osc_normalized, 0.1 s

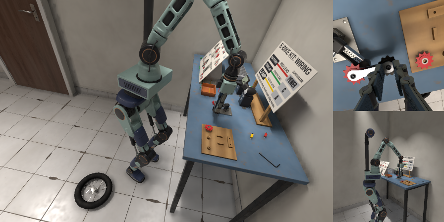R 445 66 102, 0 -1 -100, 35 -94 1, 20. Base. Camera 494 -709 662, -31 68 -66, 86 50 11

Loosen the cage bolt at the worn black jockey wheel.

[0.000, 0.000, 0.000, 0.000, 0.000, 0.000, 0.99, 0.000, 0.000, 0.000]
